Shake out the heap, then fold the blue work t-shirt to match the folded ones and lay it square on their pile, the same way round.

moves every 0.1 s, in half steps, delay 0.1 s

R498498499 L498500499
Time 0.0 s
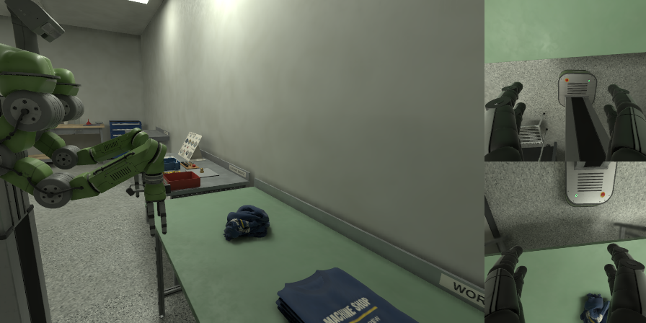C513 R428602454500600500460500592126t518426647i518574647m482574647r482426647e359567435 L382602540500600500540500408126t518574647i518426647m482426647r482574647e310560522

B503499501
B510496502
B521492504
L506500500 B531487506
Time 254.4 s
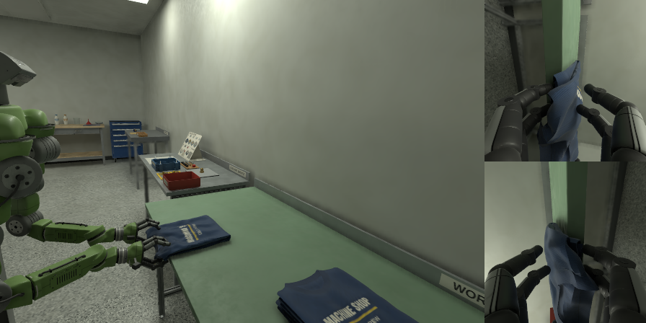C513 R426651484586517547485598492063t518458647i518537647m482537647r482464646e336625388 L404650524586517548515402508057t518539646i518466646m482466646r482534646e274627497

hold
hold
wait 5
Rt500505500i500495500m500495500r500504500 Lt500495500i500504500m500504500r500496500
Rr500505500 L500500500i500505500m500505500r500495500
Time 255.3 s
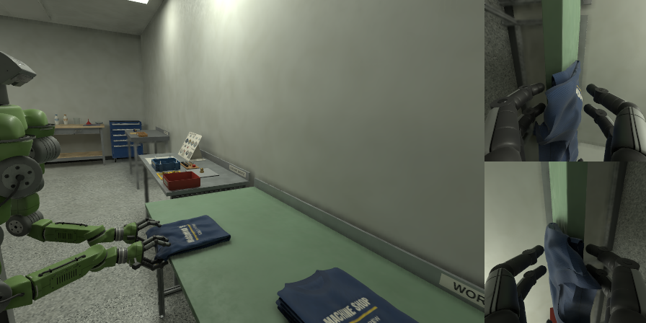C513 R426651484586517547485598492062t518461647i518539647m482539647r482461646e336625388 L404650524586517548515402508062t518539647i518461646m482461646r482539646e274627497

R500500500t500505500i500495500m500495500r500505500 Lt500495500i500505500m500505500r500495500
Rt500505500i500495500m500495500r500505500 Lt500495500i500505500m500505500r500495500
Rt500505500i500495500m500495500r500505500 Lt500495500i500505500m500505500r500495500
Rt500506500i500495500m500495500r500505500 Lt500495500i500505500m500505500r500495500
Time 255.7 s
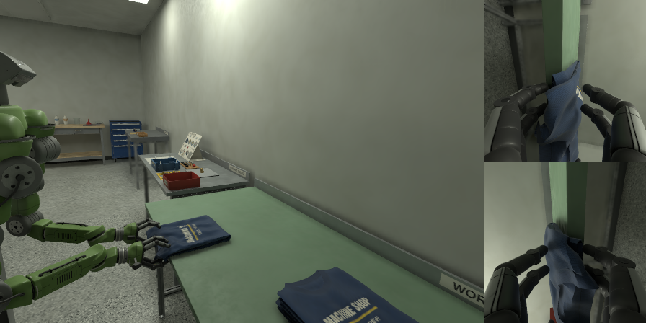C513 R426651484586517547485598492049t518468647i518533647m482532647r482467646e336625388 L404650524586517548515402508049t518532647i518467646m482467646r482533646e274627497

Rt500506500i500495500m500494500r500505500 Lt500495500i500505500m500505500r500495500
Rt500506500i500494500m500499500r500505500 Lt500495500i500505500m500499500r500495500
Rt500506499i500500499r500505500 Lt500495500i500505500m500499500r500495500
Rt500506499r500505500 Lt500495500i500505500m500499500r500495500
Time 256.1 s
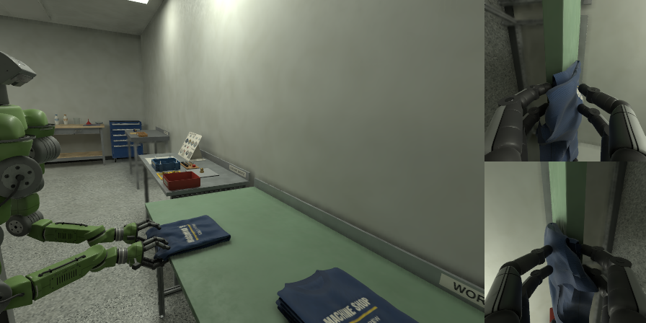C513 R426651484586517547485598492037t518475647i518528647m482530647r482473646e336625388 L404650524586517548515402508038t518526647i518472646m482468647r482527646e274627497

Rt500505500i500502500r500505500 Lt500495500i500505500r500495500
Rt500504500r500505500 Lt500495500i500505500r500495500
Rt500504500r500505500 Lt500495500i500505500r500495500
Rt500505500r500505500 Lt500495500i500505500r500495500
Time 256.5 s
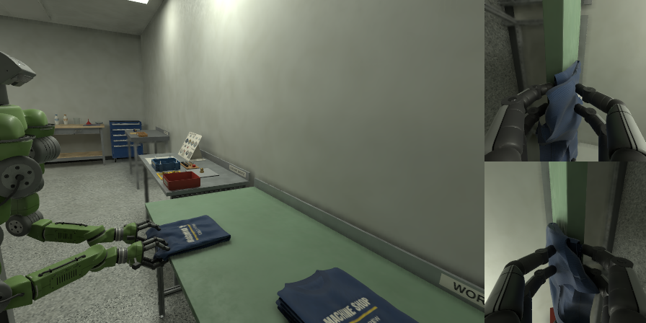C513 R426651484586517547485598492034t518481646i518531647m482530647r482479646e336625388 L403650524586518548515402508028t518519647i518475647m482468647r482521646e274627497

Rr500505500 Lt500495500i500505500r500495500
Rt500505500r500505500 Lt500495500i500506500r500495500
Rt500505500r500505500 Lt500495500r500495500
Rt500505500r500505500 Lt500495500i500506500r500495500
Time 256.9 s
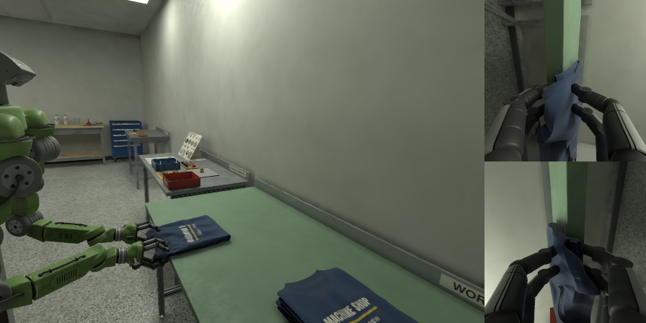C513 R426651484586517547485598492028t518486647i518531647m482530647r482485647e336625388 L403651524586518548516402509021t518514647i518477647m482468647r482516647e274627497

Rt500505500r500505500 Lt500494500i500507499r500495500
Rt500506500r500505500 Lt500494500r500495500
Rt500506500r500505500 Lt500493499i500508499r500494499
Rt500507499r500506500 Lt500493499r500494499
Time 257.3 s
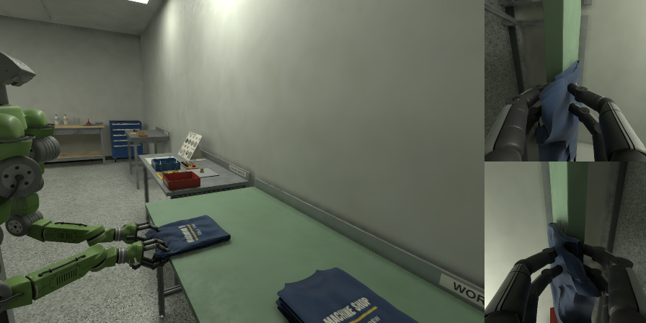C513 R426650484586517547485599492024t518490648i518531647m482530647r482489647e336625388 L403650524586518548515402508014t518509648i518479647m482468647r482512647e274627497

Rt500508499r500506500 Lt500492499r500494499
Rt500503499r500507500 Lt500498499i500507499r500494500
Rt500502498r500508499 Lr500494499
Rt500508497i500495499m500494499r500508497 Li500507499r500493499
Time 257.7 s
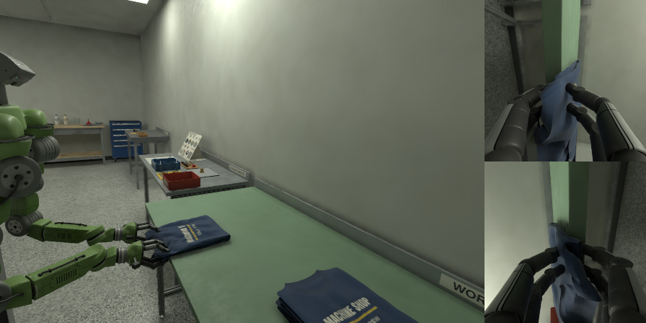C513 R426650484586517547485599492023t518492648i518531647m482530647r482493649e336625388 L403650524586517548515402508010t518508648i518482647m482468647r482509648e274627497

Rt500522489i500474492m500473491r500526484 Lr500492499
Rt500533479i500457480m500457479r500541468 Lr500497499
Rt500536473i500455473m500456473r500545459 Li500507499r500497498
Rt500534475i500461477m500460476r500543462
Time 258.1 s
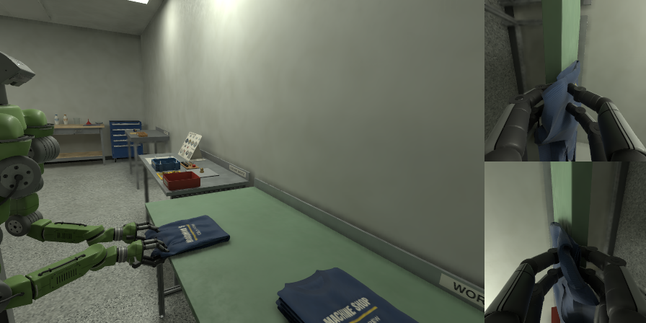C513 R426649484587516547486599492003t518498646i518517643m482518643r482498645e336625388 L403650524586517548515402508009t518508648i518483647m482468647r482509648e274627497

Ri500462477r500543462
Li500507499
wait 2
Li500507499
hold
Li500508499
hold
Li500508499
Li500509499
hold
Li500510498
Li500511498
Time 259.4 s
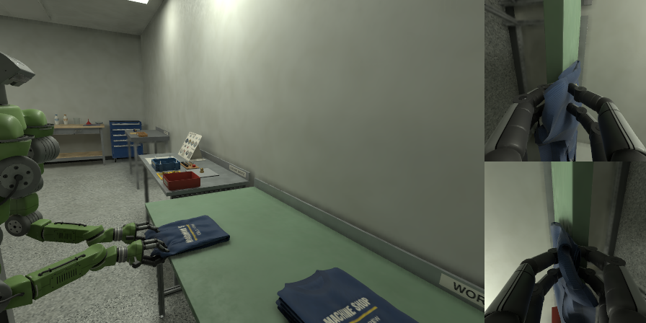C513 R426649484587516548486599493003t518498646i518517643m482518643r482498645e336625388 L402650524586518548516402509007t518509648i518486649m482468647r482509648e273627497

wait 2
Li500512498
hold
Li500512497
Li500514497
Lt500493497i500514494m500506499r500491496
Lt500479489i500534482m500527492r500471484
Lt500468479i500548465m500543480r500457468
Lt500463473i500553456m500543475r500454460
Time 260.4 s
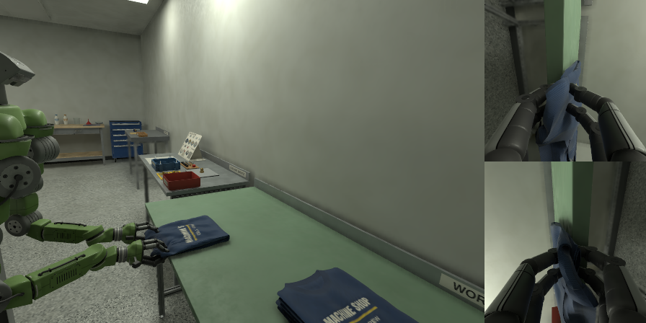C513 R426649484587516548486599493003t518498646i518517643m482518643r482498645e336625388 L403650524586518548515402509004t518508647i518488649m482482643r482505646e273627497

Lm500534480
Li500553457
R499514497 L507506504
L505506504502502501500
R497512495
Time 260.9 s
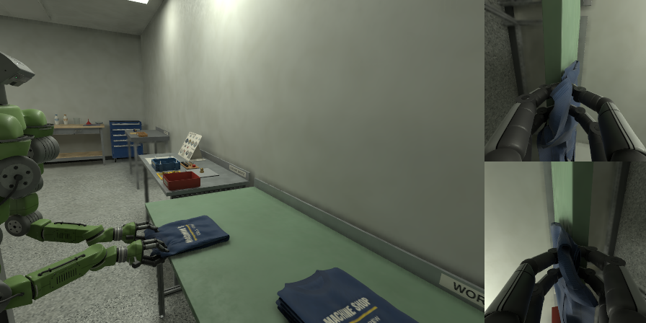C513 R425649484587516548486599493003t518498646i518517643m482518643r482498645e336625388 L403650524586517548514401509003t518508647i518488648m482485642r482505646e273627497

R497512495 L504506501
L504504501
R497512497t500534475 L502506501
hold
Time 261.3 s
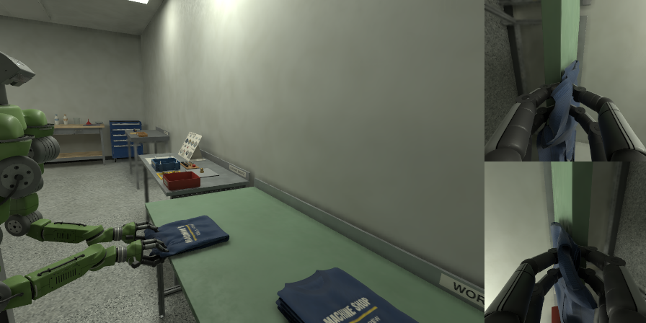C513 R425649484587516548486599493003t518498646i518517643m482518643r482498645e336625387 L403649524586517548514401509003t518508647i518489648m482485642r482505646e273627497

R497512495 L500506500
R497512495
R497512495
R497512495 L498506499
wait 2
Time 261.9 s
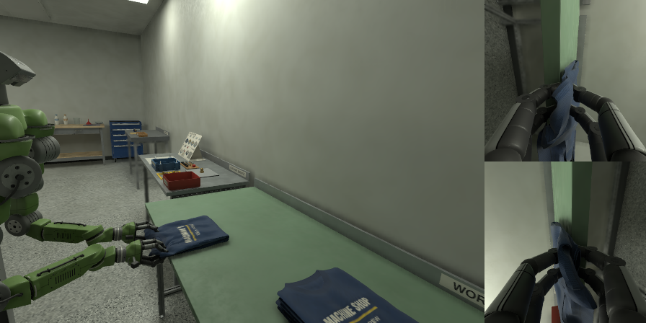C513 R425649484587516548486599492003t518498646i518517643m482518643r482498645e336625387 L403649523586516548514401508003t518508647i518489648m482485642r482505646e273627497

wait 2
R495492494496500507500 L497486501498500506500
R496472492492500512500 L497464501497500510500
R501460496491500514500 L499454502496500513500r500455461
R506452502493500515500 L505450504493500515500
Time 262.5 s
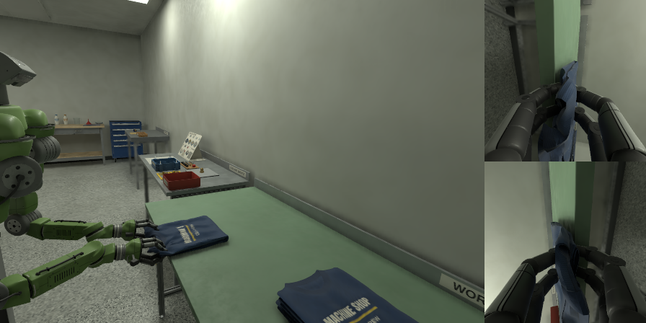C513 R424645483585522547481598489002t518499646i518517643m482518643r482499645e335623386 L402644524586521547519402510003t518508647i518489648m482485642r482504646e272625497

R513450506494500513500 L512452508494500513500
R518454510494500513500r500543462 L518454510494500513500
R521456513492500512500 L521458513494500513500
R525458514492500512500 L523458514494500513500
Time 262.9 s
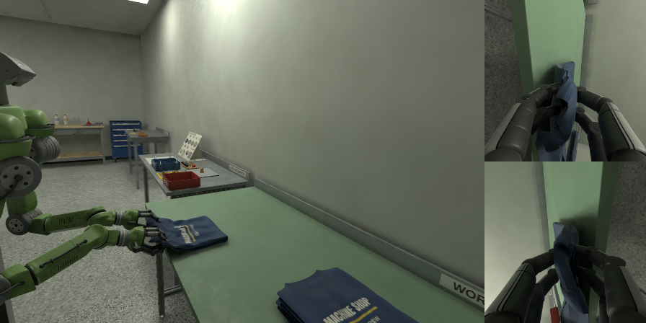C513 R427635484583533546471594484002t518499646i518517643m482518643r482499645e336620391 L405635525583532546528405515003t518508647i518489648m482484642r482504646e278625495

R527458513494500513500 L525458514494500513500
R525460512494500513500 L525458514494500513500
R525458514492500512500 L524460516494500513500
R527458515492500512500 L527460515494500513500t500464474
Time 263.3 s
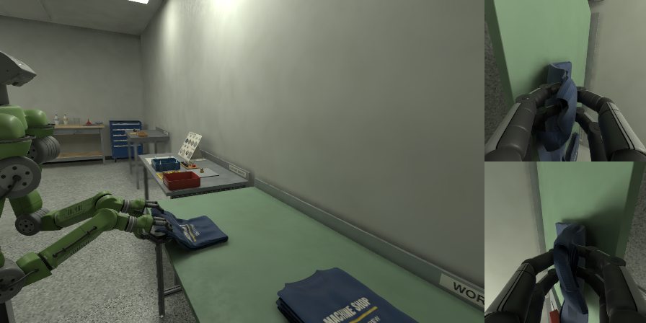C513 R433627487579543544463590479002t518499646i518518643m482518643r482499645e341619401 L411626529579542544537409520003t518507647i518488648m482484642r482504646e290624495

R527460513494500513500 L527460515494500513500
R527460513494500513500 L527460515494500513500
R529460515494500513500 L526458517494500513500
R529462515492500512500 L526460517494500513500
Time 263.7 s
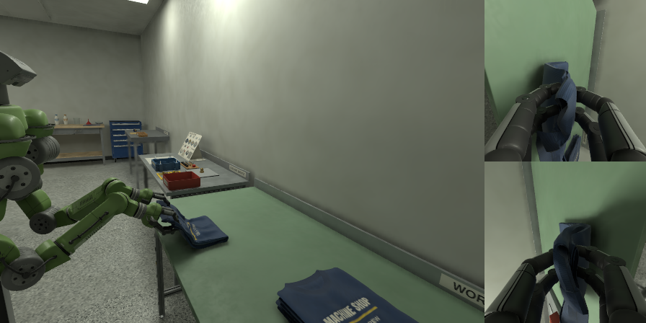C513 R439619491575552542454585475002t518499646i518518643m482518643r482499645e349616411 L417618532575551541545414524003t518507647i518488648m482484642r482504646e304622496

R529462515492500512500 L528462517494500513500
R531462516494500513500 L531464516494500513500
R531464516494502511500 L531464516494498513500
R531466516494502511500m500459476 L530464518494498511500
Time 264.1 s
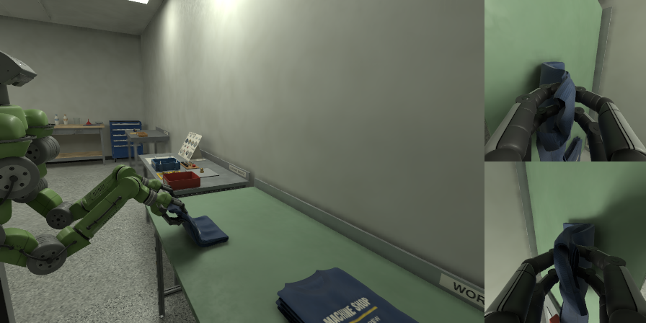C513 R446611495569561539447579470002t518500646i518518643m482519643r482500645e359610422 L423610536570560539553420528003t518507647i518488649m482484643r482503646e320616500

R533466517494500513500 L530466518493500510500r500457462
R532466518494500513500t500533475 L532468518492500512500
R532468518493500510500i500461476 L534468519494500513500
R533472517493500508500m500459475 L531470516494500511500
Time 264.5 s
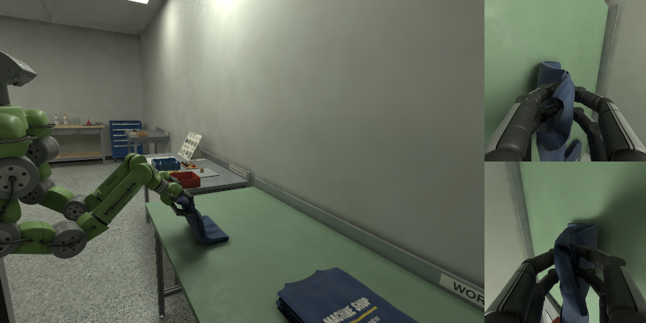C513 R453605499564569535440573467002t518500646i518518643m482519644r482500645e369602432 L431604540564568536560427533003t518507646i518488649m482483643r482503646e334608504

R520482509496500507500 L518480510
Lt500465475m500535479
hold
R494496498
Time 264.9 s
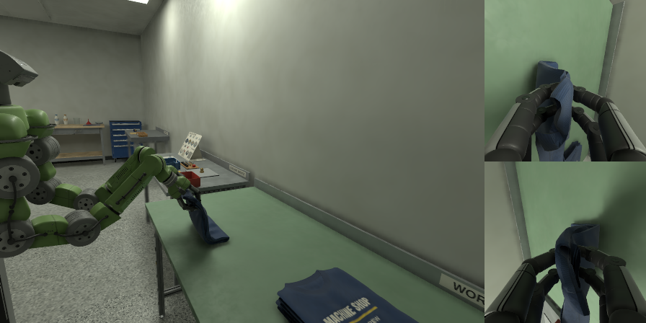C513 R457602500561572533437569465002t518500646i518518643m482519644r482500645e373599434 L434601542561571534562430534003t518507646i518488649m482483643r482503646e338605505

hold
hold
hold
hold
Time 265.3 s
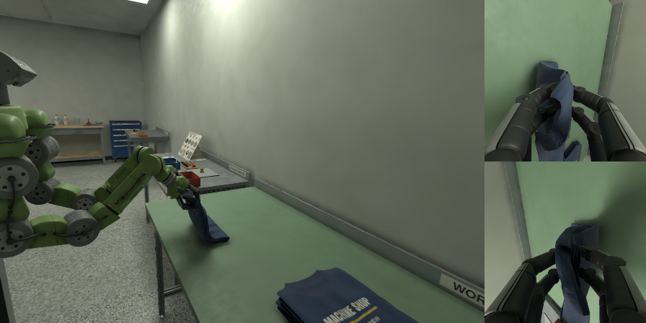C513 R457602500561572533437569465002t518500646i518518643m482519644r482500645e373599435 L434601542561571534562430534003t518507646i518488649m482483643r482503646e338605505

hold
L497496497
R498490499e502494501 L496488499e504492501
R498476499e502480501 L498476499e504478501
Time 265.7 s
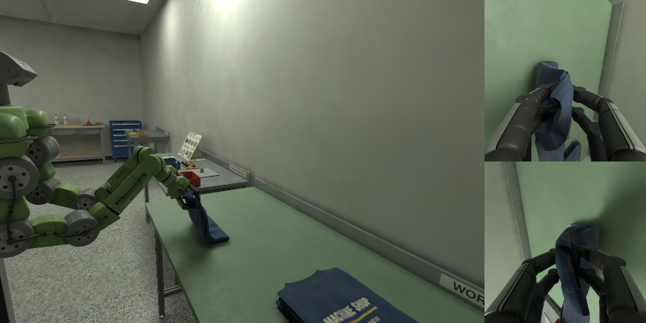C513 R457602500561572533437569465002t518500646i518518643m482519644r482500645e373599435 L434601542561571534562430534003t518507646i518488649m482483643r482503646e338604505

R498462499e502468501 L498464499e504466501
R498452499e503460503 L498452499e506458502
R499452497e504458501 L498450499e506456502
R497458497e502460501 L498456499e502458501
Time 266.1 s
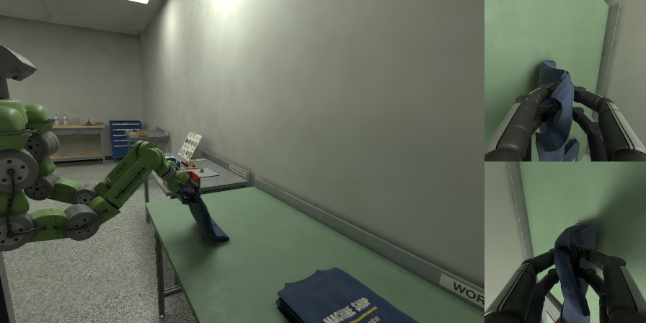C513 R457593501561572533437570465002t518500646i518518643m482519644r482500645e373590435 L434592542562571534562430534003t518507646i518488649m482483643r482503646e339596506

R496462499e500462500 L497462497e500460500
R498460499e500460500 L499460497e502460501
R498458499e502460501 L498460499e502460501
R499458497e502460501 L498458499e502460501
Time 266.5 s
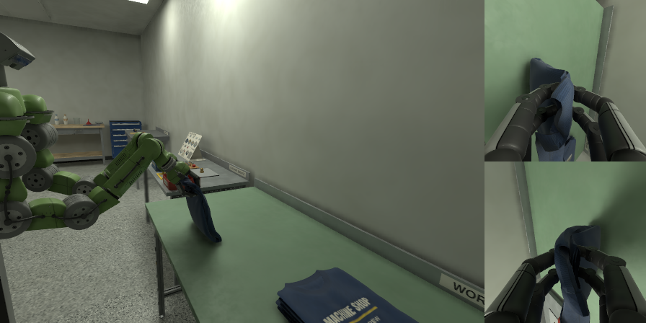C513 R457584501561572533437569465002t518500646i518518643m482519644r482500645e373582435 L434583542562571534562430534003t518507646i518488649m482483643r482503646e338587506

R498458499e500460500 L496458499e502460501
R498460499e500462500 L496460499e502460501
R496460499e500462500 L498460499e502460501
R497460497e500462500 L498460499e502460501
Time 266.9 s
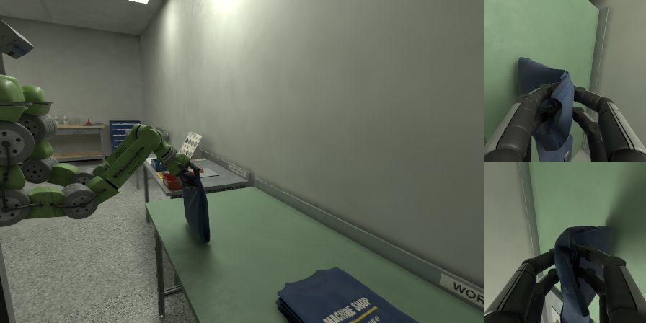C513 R457576501561572533437569465002t518500646i518518643m482519644r482500645e373573435 L434575542561571534562430534003t518507646i518488649m482483643r482503646e338579506

R499460497e500462500 L498460499e502460501
R498464499e500464500 L497464497e500464500
R498472499e499468497 L499472497e498468499
R498484499e499480497 L498484499e498480499
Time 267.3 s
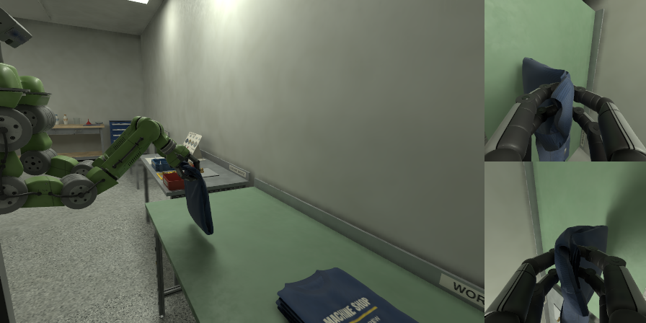C513 R457568501561572533437569465002t518500646i518518643m482519644r482500645e373565435 L434567542562571534562430534003t518507646i518488649m482483643r482503646e338571505

hold
hold
hold
hold
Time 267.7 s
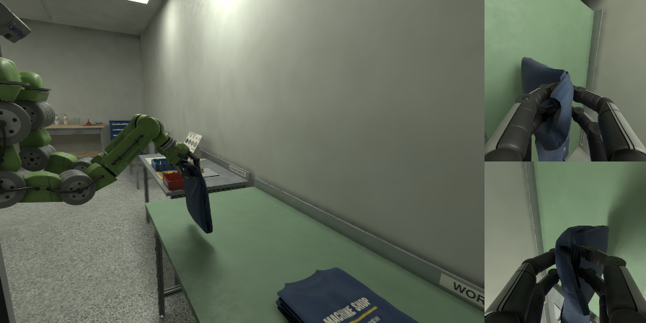C513 R457567501561572533437569465002t518500646i518518643m482519644r482500645e373564435 L434566542561571534562430534003t518507646i518488649m482483643r482503646e338570505

hold
hold
hold
hold
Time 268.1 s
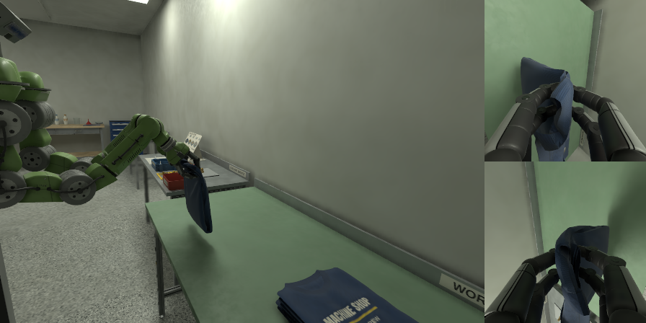C513 R457567501561572533437569465002t518500646i518518643m482519644r482500645e373564435 L434566542562571534562430534003t518507646i518488649m482483643r482503646e338570505

hold
hold
hold
hold
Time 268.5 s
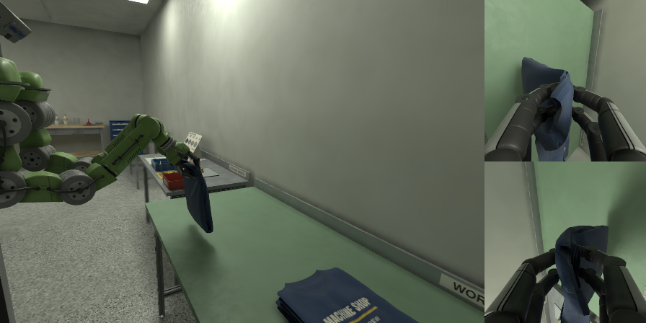C513 R457567501561572533437569465002t518500646i518518643m482519644r482500645e373564435 L434566542561571534562430534003t518507646i518488649m482483643r482503646e338570505

hold
hold
hold
hold
hold
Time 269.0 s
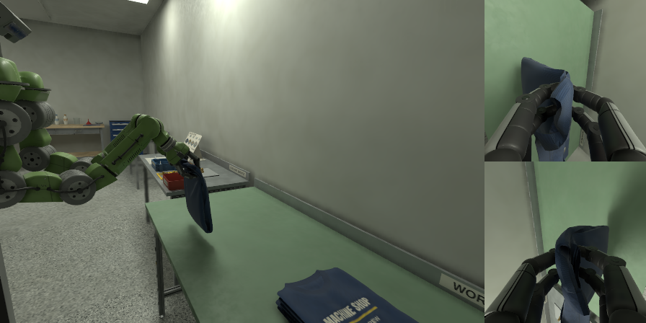C513 R457567501561572533437569465002t518500646i518518643m482519644r482500645e373564435 L434566542562571534562430534003t518507646i518488649m482483643r482503646e338570505

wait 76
R498494493501508503500 L510496501501510503500
R499492489503516505500 L526494504503518505500
R501492490505520506500 L532492504504520508500
R502492492505522506500 L533492502504520508500
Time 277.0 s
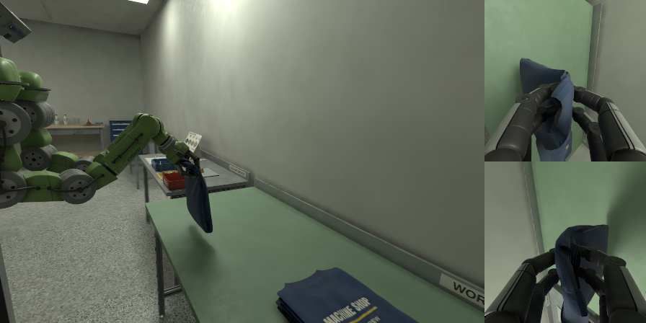C513 R457566499562573530433568471002t518500646i518518643m482519644r482500645e373563436 L438565542562572530567431528003t518507646i518488649m482483643r482503646e342567508

R501492492502522507500 L531490501505522506500
R501490492502520507500 L531490501503522505500
R499490491503520505500 L531492501503520505500
R499490491505520506500 L531492501503520505500
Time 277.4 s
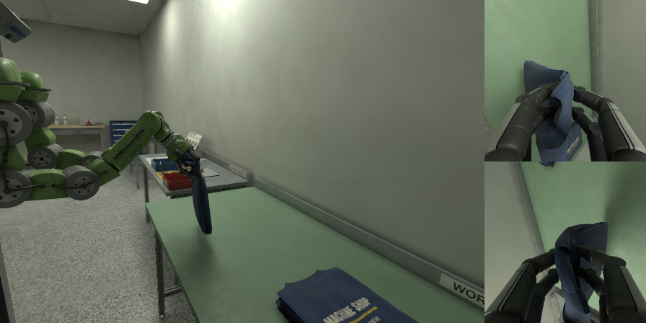C513 R458565498562575522426566484002t518500646i518518643m482519644r482500645e375561438 L446564543562575522574434516003t519507646i518488649m482483643r482503646e348562511

R500490494504520508500 L532492500504522508500
R500490494502520507500 L532490500504522508500
R500490494502522507500 L532492500505520506500
R499490496505522506500 L530492497503520505500
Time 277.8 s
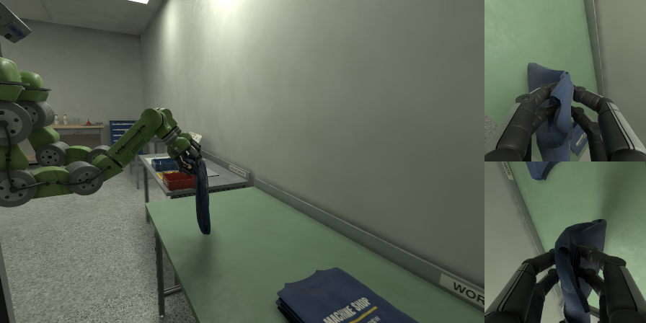C513 R458563496561578514422562497002t518500646i518518643m482519644r482500645e377557441 L453563543561578514579438502003t519507646i518488649m482483643r482503646e355556514

R499490496505520506500 L531490495503520505500
R499492496504520508500 L531490495505520506500
R499490496502520507500 L531492495505522506500
R499490497503520505500 L533492496503522505500
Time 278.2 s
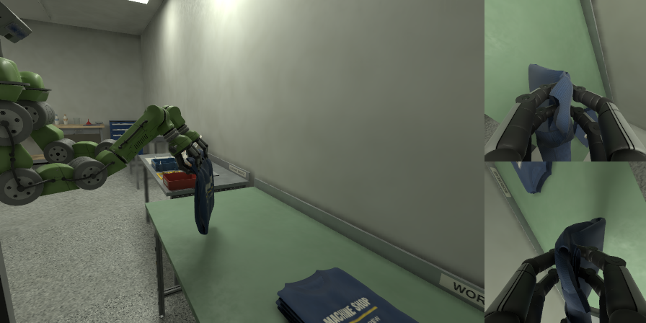C513 R459562495559581507419558511002t518500646i518518643m482519644r482500645e379553444 L461561542559581507581442489003t519506646i518488649m482483643r482503645e361548517

R501492498505522506500 L533492496503520505500
R500492500505522506500 L532490493505520506500
R498490499504520508500 L530490493505520506500
R498490499504520508500 L532492493503520505500
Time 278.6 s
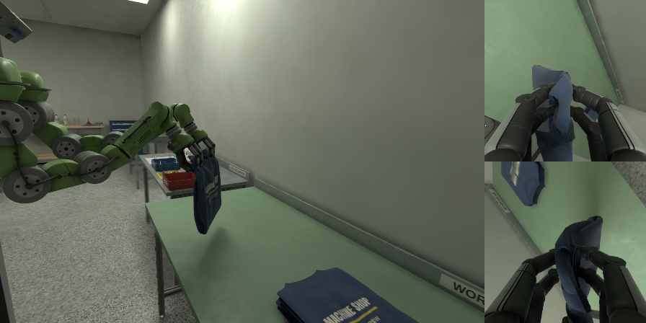C513 R459560495556583499420554525002t517500646i518518643m482519644r482500645e381549447 L468560541555583500581447475003t519506646i518488649m482483643r482503645e368538519

R500490500503520505500 L532492491503522505500
R500492500503518505500 L528492490505520506500
R498494499503512503500 L514494494503512503500
hold
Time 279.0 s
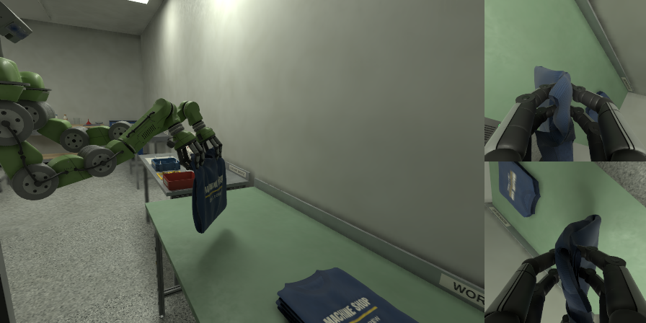C513 R460559496552585494422550537002t517500646i518518643m482519644r482500645e383545450 L475559540550586494579451463003t519506646i518488649m482483643r482503645e373528520

hold
hold
L496496499
hold
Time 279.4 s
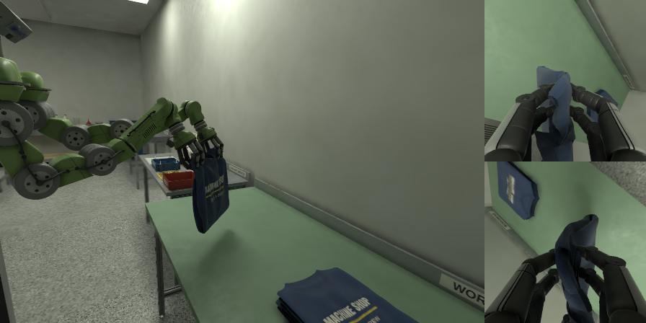C513 R459559495552585494422550538002t517500646i518518643m482519644r482500645e383545450 L475559540551586493578451462003t519506646i518488649m482483643r482503645e373528520

hold
R497498497
hold
hold
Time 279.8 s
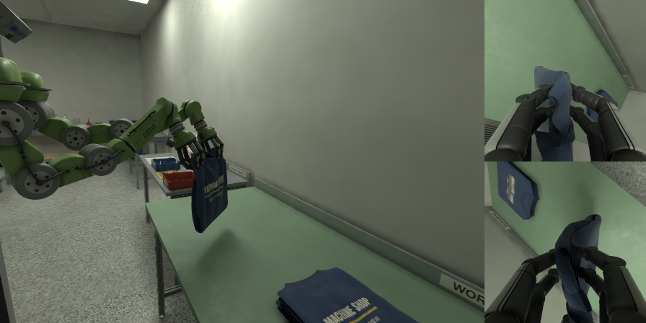C513 R460559495552585494422550538002t517500646i518518643m482519644r482500645e383545450 L476559540551586493579451462003t519506646i518488649m482483643r482503645e373528520

hold
hold
hold
hold
hold
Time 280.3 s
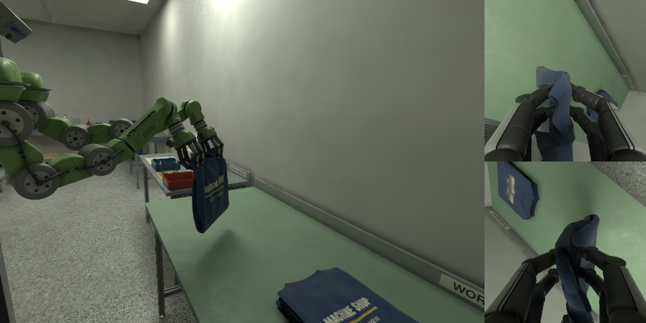C513 R459559495552585494422550538002t517500646i518518643m482519644r482500645e383545450 L476559540551586493579451462003t519506646i518488649m482483643r482503645e373528520

hold
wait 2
B501500500
B504499497
B508497493
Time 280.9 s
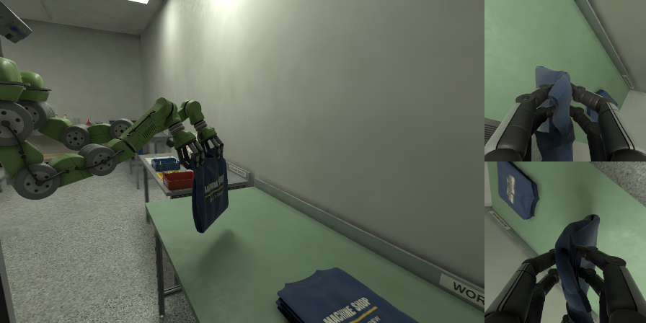C513 R460558495552585494422550538002t517500646i518518643m482519644r482500645e384545450 L476559539551586493578451462003t519506646i518488649m482483643r482503645e374528520

B512494489
B517492486
B522490482
L502500494 B527488477
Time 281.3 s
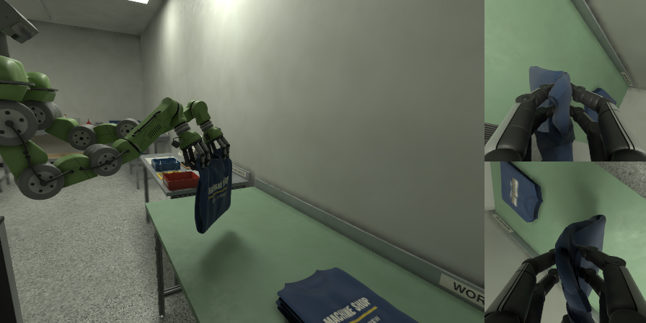C513 R469558489551585491424550541002t517500646i518518643m482519644r482500645e392545447 L488559533550586491577451459003t519506646i518488649m482483643r482503645e385528518

B530487474
B534485471
B537483468
B540482465
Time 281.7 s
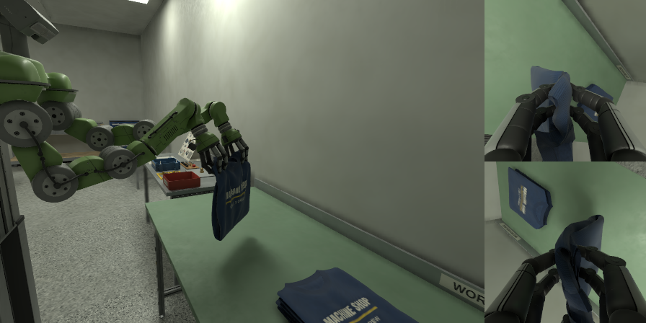C513 R489559476550585487428550547002t517500646i518518643m482519644r482500645e408545441 L511559518549586487573451452002t519506646i518488649m482483643r482503645e407528512

B543480463
B545479461
B547478459
B549478458
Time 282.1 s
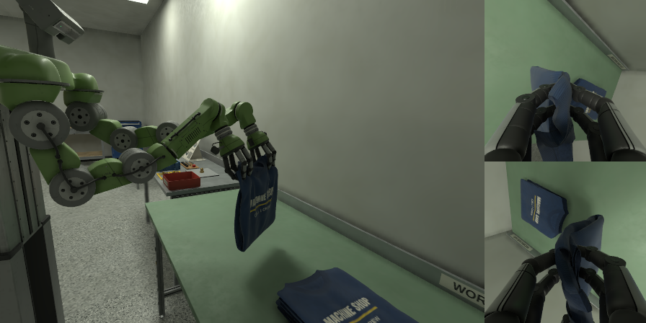C513 R513559455548585481434550556002t517500646i518518643m482519644r482500645e428545430 L540559494547586481567451444002t520506646i518488649m482483643r482503645e436528501

B550476457
B551476456
B550476456
B550477456
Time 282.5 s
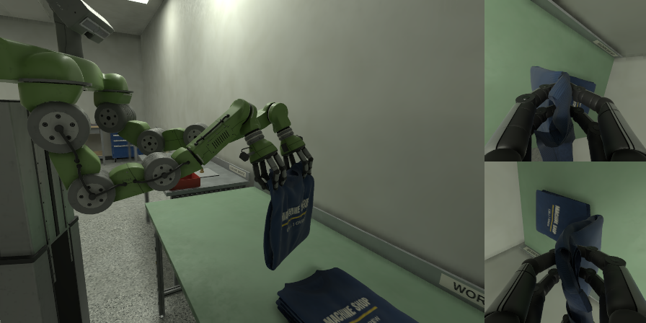C513 R537559429545585475442550564002t517500646i518518643m482519644r482500645e449545415 L569559464544586475559451436002t520506646i518488649m482483643r482503645e467528484

B549477458
B548478458
B547478459
B545479461
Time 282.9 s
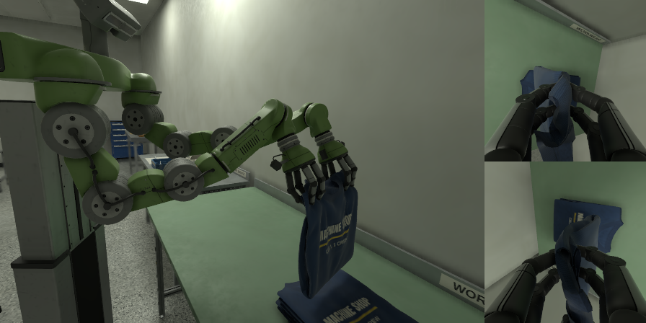C513 R557559400542586469450550571002t517500646i518518643m482519644r482500645e468545398 L593559431541586469550451429002t520506646i518488649m482483643r482503645e494528464

B543480464
B539482466
B536484469
B533486472
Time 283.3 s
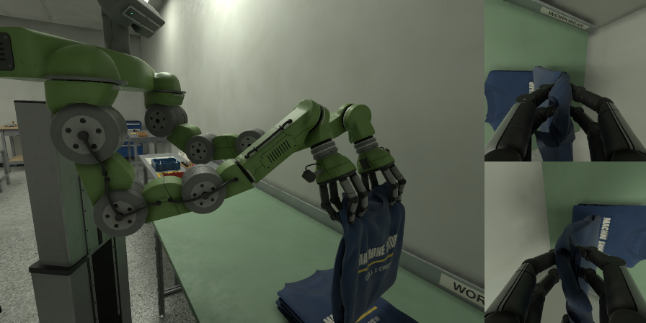C513 R570559375538586465458550576002t517500646i518518643m482519644r482500645e481545382 L609560402537586465543451424002t520506646i518488649m482483643r482503645e514528445

B529487475
B524489479
B520491483
B516493487
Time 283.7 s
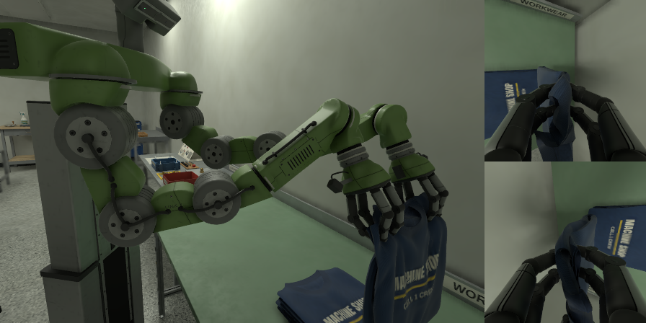C513 R577559358536586463463550578002t517500646i518518643m482519644r482500645e489545372 L618559383535586463537451421002t520506646i518488649m482483643r482503645e526528432

Rt502533475 B511495490
B506498494
hold
hold
